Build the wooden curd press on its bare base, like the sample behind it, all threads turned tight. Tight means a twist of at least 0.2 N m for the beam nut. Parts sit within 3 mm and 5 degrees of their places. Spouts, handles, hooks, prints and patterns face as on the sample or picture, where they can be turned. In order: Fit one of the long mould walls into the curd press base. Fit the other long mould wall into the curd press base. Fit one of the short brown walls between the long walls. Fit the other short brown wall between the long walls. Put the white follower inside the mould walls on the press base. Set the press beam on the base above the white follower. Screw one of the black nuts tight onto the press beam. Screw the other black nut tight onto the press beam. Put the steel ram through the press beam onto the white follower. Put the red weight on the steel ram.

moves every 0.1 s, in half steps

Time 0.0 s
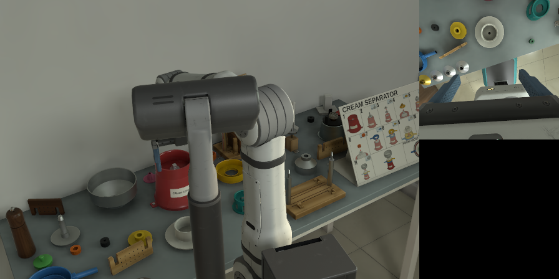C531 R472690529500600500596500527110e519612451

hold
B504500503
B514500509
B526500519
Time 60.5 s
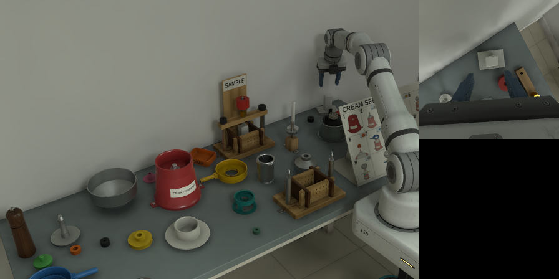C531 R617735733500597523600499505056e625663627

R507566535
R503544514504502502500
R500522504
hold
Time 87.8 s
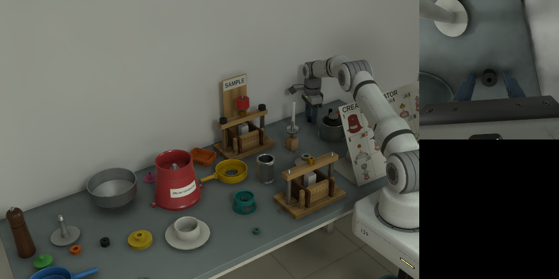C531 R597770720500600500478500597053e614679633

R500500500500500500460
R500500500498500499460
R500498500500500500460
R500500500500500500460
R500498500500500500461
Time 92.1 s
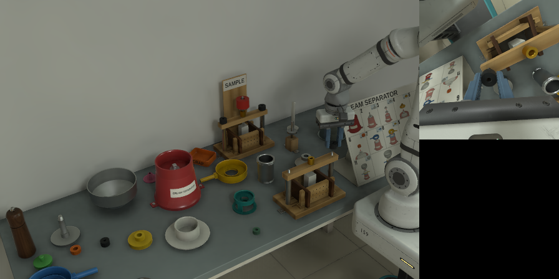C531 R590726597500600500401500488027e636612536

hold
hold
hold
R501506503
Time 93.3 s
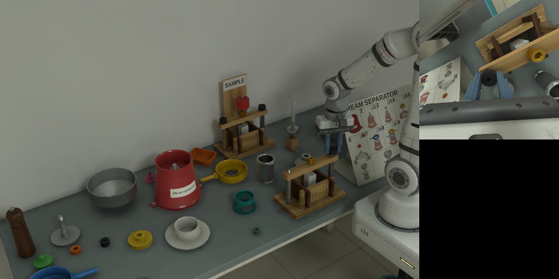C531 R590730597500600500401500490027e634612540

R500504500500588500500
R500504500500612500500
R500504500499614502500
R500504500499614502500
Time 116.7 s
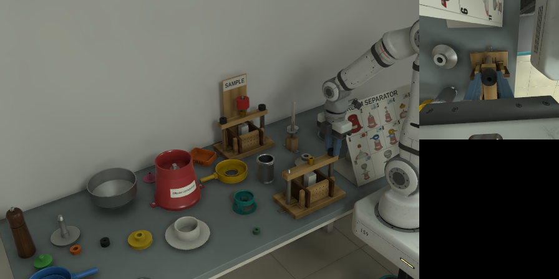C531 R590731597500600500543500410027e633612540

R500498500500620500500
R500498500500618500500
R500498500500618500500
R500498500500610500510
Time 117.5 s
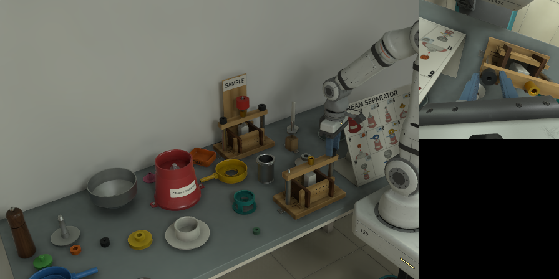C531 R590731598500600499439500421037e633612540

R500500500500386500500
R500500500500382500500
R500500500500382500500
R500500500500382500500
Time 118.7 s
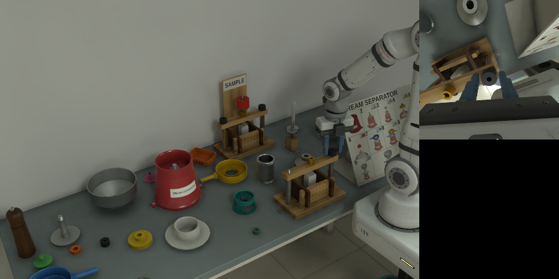C531 R590731598500600500598500521037e633612540

R500500500500382500500
R500500500500382500500
R500500500500382500500
R500500500500382500500
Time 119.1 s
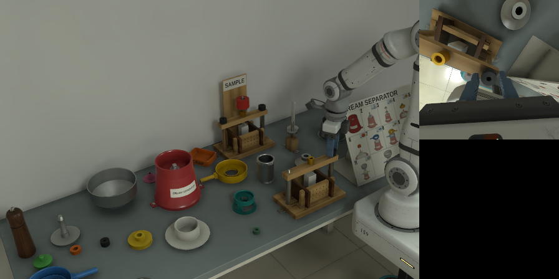C531 R590731598499600500541500591037e633612540

R500500500501382498500
R500500500501382498500
R500500500500380500500
R500500500500382500500
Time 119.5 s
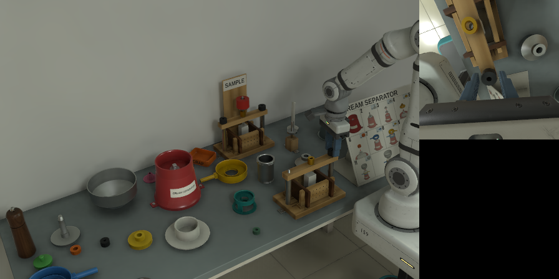C531 R590731597500600500470500595037e633612540

R500498500500382500500
R500498500500382500494
R500500500500382500500
R500500500500382500500
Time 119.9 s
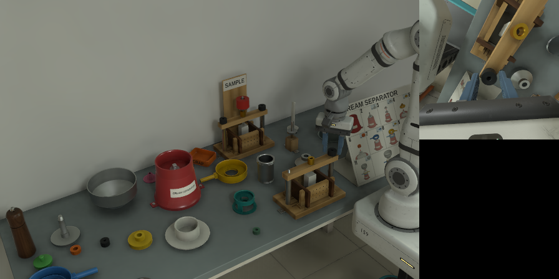C531 R590731598500600500405500532033e633612540

R500500500500382500500
R500500500500390500500
R500500500500428500500
R500500500500470500500
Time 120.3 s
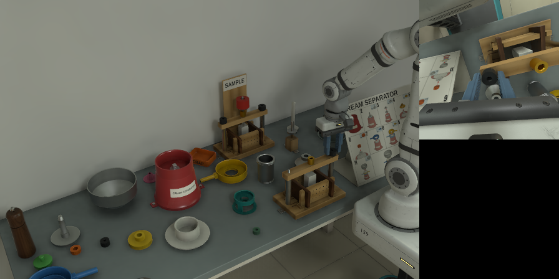C531 R590731598500600500406500466031e633612540

hold
R500500500500500500490
hold
hold
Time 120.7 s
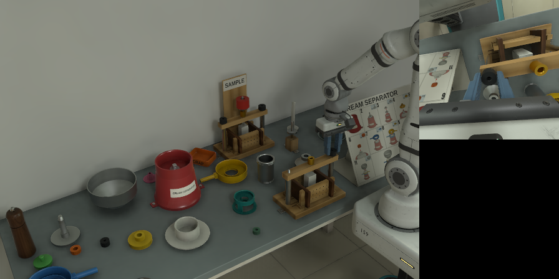C531 R590731598500600500408500460028e633612540

hold
hold
R500500500500500500492
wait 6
R500502500499546502500
R500502500499594502500
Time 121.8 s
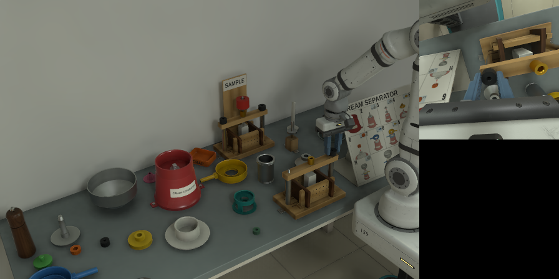C531 R590731598500600500408500462027e633612540

R500502500500618500500
R500502500500618500500
R500502500500618500500
R500502500500620500500
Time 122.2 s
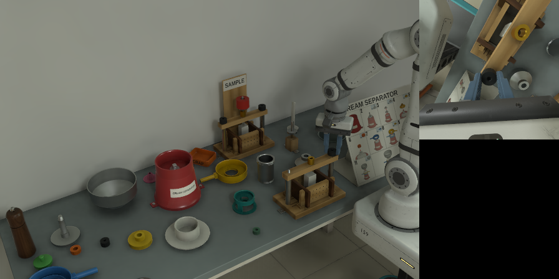C531 R590731598500600500413500549027e633612540

R500502500500620500500
R500502500500620500500
R500502500500620500500
R500502500500620500500
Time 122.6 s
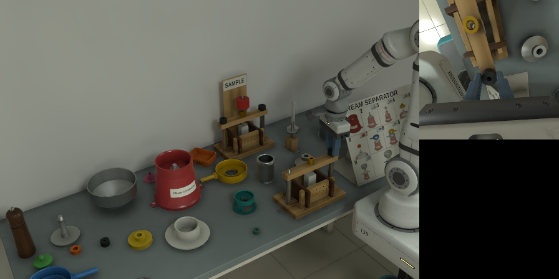C531 R590731597499600500478500598027e633612540

R500502500500620500500
R500502500500620500500
R500502500500618500500
R500502500500618500500
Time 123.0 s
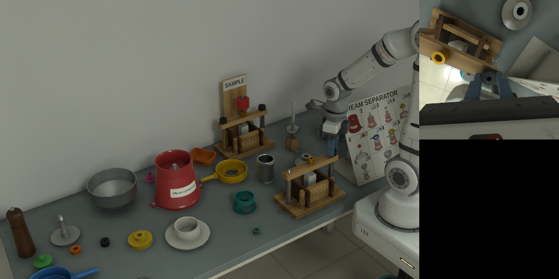C531 R590731597499600500549500587027e633612540

R500502500500620500500
R500502500500620500500
R500502500500620500500
R500502500500620500500
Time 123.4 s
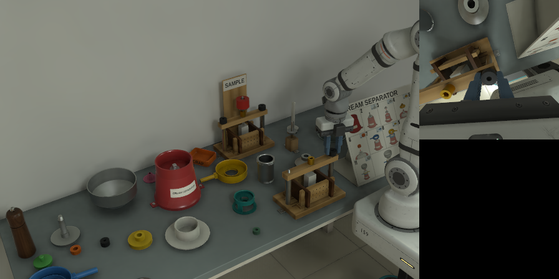C531 R590731597499600500597500523027e633612540

R500502500500620500500
R500502500500618500500
R500502500500618500500
R502502501500620500500
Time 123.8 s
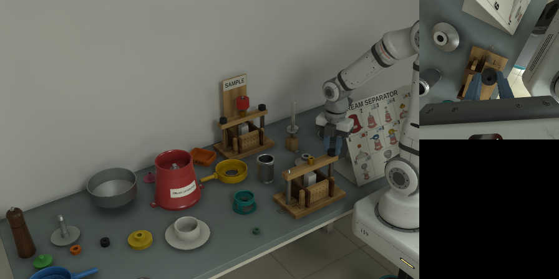C531 R590731597500600500577500436027e633612540

R502502501500620500500
R502502501500620500500
R502502501500620500500
R502502501500620500500
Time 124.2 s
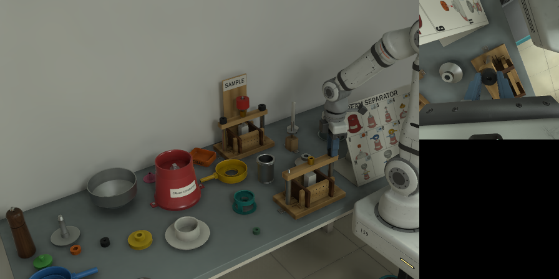C531 R590731597500600500503500400027e633612540

R502502501500618500500
R500502500500610500510
R500502500500572500500
R500502500500520500500
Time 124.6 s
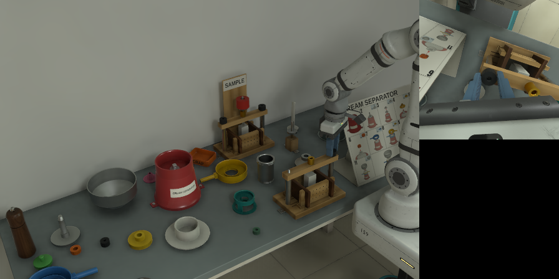C531 R590731598500600500438500422034e633612541

R500500500500458500500
R500498500500412500500
R500498500500390500500
R500500500500384500500
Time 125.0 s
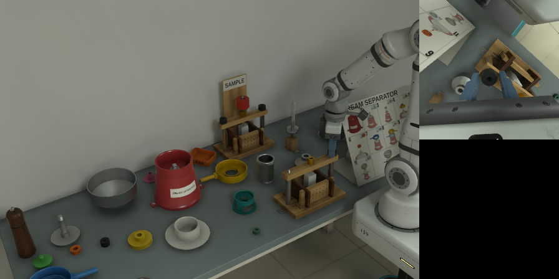C531 R590731598500600500481500402037e633612540

R500500500500384500500
R500500500500384500500
R500500500500384500500
R500500500500384500500
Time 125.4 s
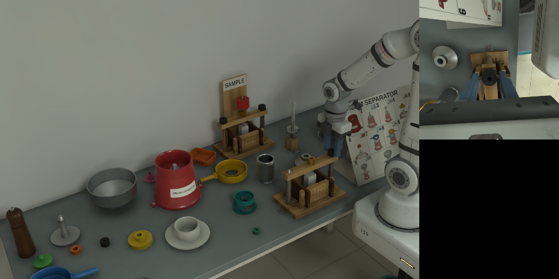C531 R590731598500600500559500419037e633612540

R500500500500384500500
R500500500500384500500
R500500500500384500500
R500500500500384500500
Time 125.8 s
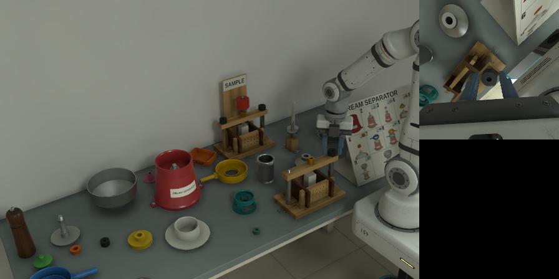C531 R590732598499600500597501477037e633612540

R500500500500384500500
R500500500500386500500
R500500500501386498500
R500500500501384498494
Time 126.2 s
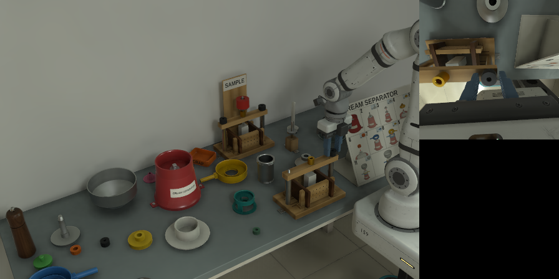C531 R590732598499600500578500563037e633612540

R500500500500384500500
R500500500500384500500
R500498500500384500500
R500498500500392500500
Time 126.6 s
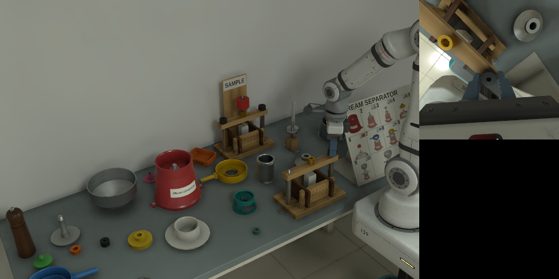C531 R590732598499600500507500600031e633612540

R500500500500430500500
R500500500500470500500
hold
R500500500500500500490
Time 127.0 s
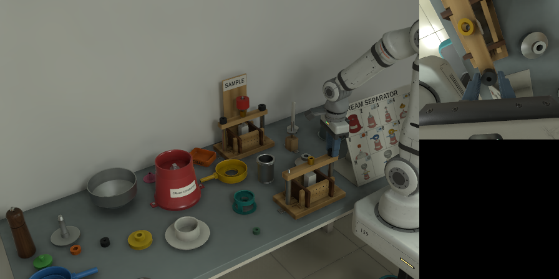C531 R590731598499600500475500597031e633612540

hold
hold
hold
hold
hold
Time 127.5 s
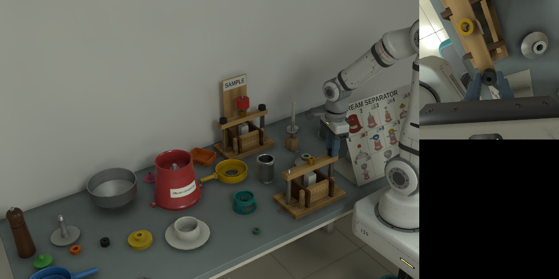C531 R590732597499600500476500597028e633612540

R500500500500528500490
R500500500500554500500
R500500500500566500500
R500500500500568500500
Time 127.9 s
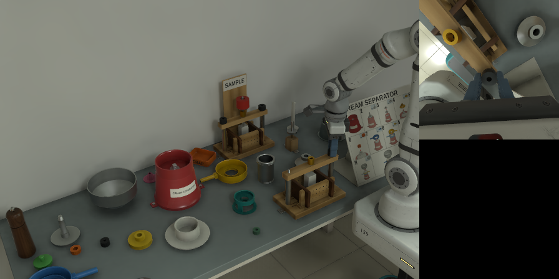C531 R590732597499600500511500599028e633612540

R500500500500570500500
R500500500500572500500
R500500500500572500500
R500500500500574500500
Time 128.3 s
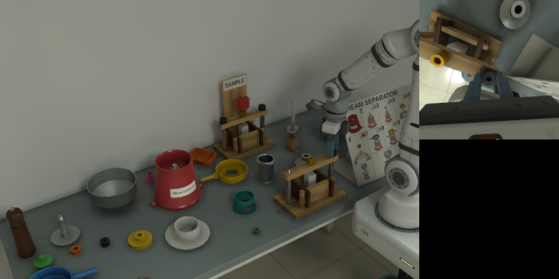C531 R590732597499600500553500585028e633612540

R500500500500574500500
R500500500500574500500
R500500500500574500500
R500500500500574500500
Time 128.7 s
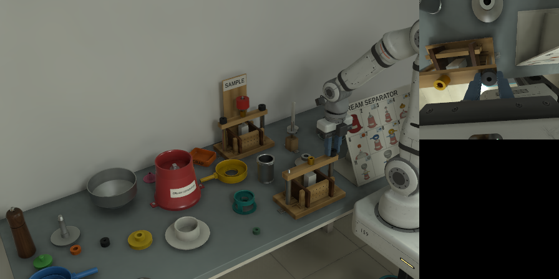C531 R590732597499600500588500547028e633612540

R500500500500574500500
R500500500500574500500
R500500500500574500500
R500500500500572500500
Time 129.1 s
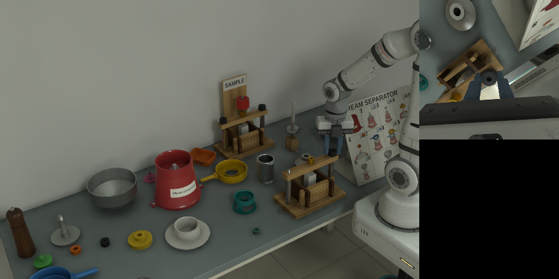C531 R590732597500600500600500491028e633612540

R500500500500572500500
R500500500498572499500
R500500500500492500500
hold
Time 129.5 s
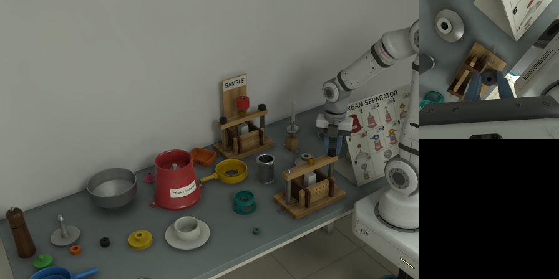C531 R590732597500600500596500474027e633612541

hold
hold
hold
R500500500500508500500
R500500500500516500500
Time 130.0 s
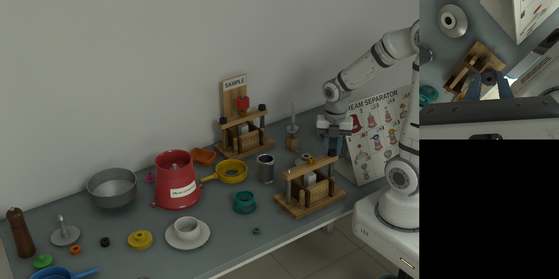C531 R590732597500600500597500475027e633612540

hold
hold
hold
R500500500500508500500
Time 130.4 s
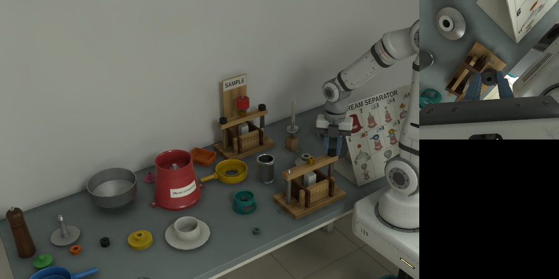C531 R590732597500600500596500470027e633612540

R500500500500512500500
R500500500500512500500
hold
hold
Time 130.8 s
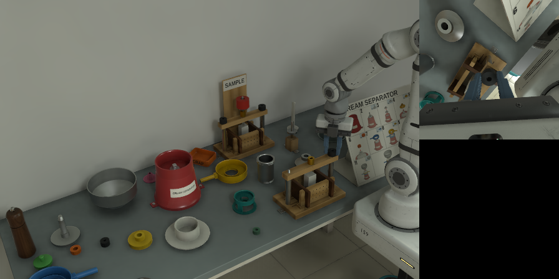C531 R590732597500600500594500465027e633612540

R500500500500508500500
R500500500500512500500
hold
R500500500500506500500
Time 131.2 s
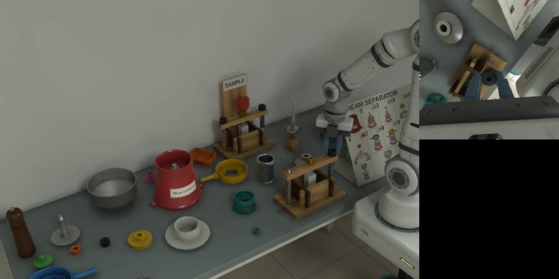C531 R590732597500600500592500461027e633612540

hold
hold
R500500500500504500514
hold
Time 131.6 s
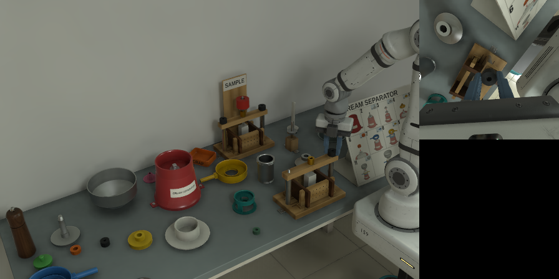C531 R590732597500600500592500461027e633612540

R500500500500502500500
hold
R500496500
R500476500
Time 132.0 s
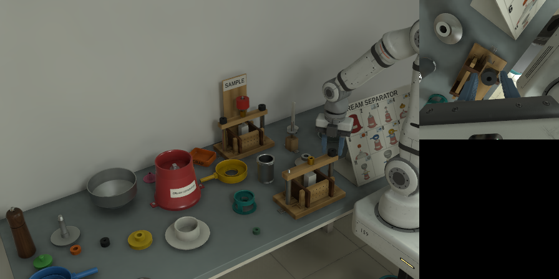C531 R590731597500600500592500460041e633612540

R500456500
R500446500
R500452500
R500470500
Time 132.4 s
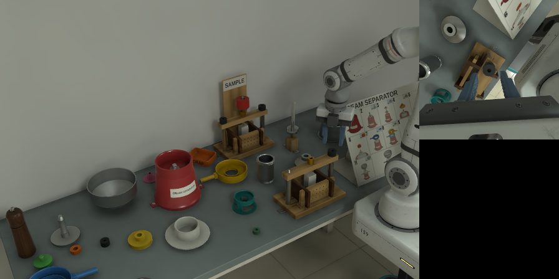C531 R590721597500600501592500460041e638612534

hold
hold
R499500502
hold
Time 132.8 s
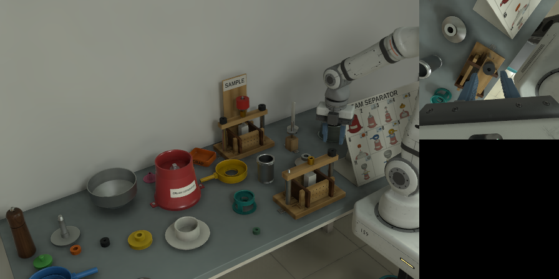C531 R590721597500600500592500460041e638612534

B506500498
B515500496
B527500492
B536499486
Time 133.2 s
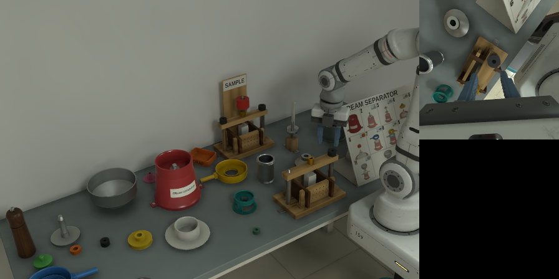C531 R584721594500600500591500459041e633612531

B545499482
B551499479
B555499478
B555499476
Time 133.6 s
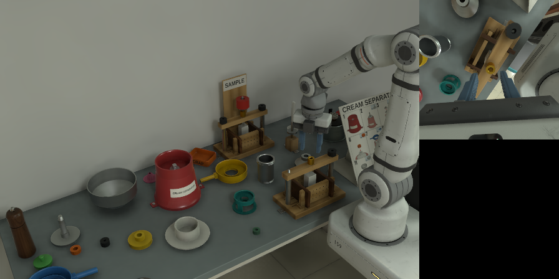C531 R568721585500600500590500456041e615612521

B553499476
B549499477
B542499479
B533499482
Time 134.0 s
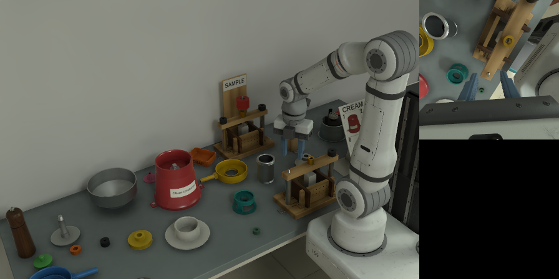C531 R553721578500600500588500452041e597612512

B522498486
hold
R502500501
hold
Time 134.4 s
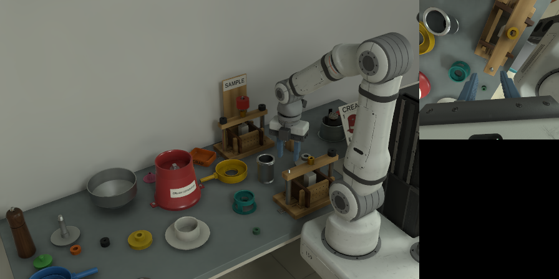C531 R551721577500600500587500451041e592612509

hold
hold
hold
R479504502500494500511 B500500500
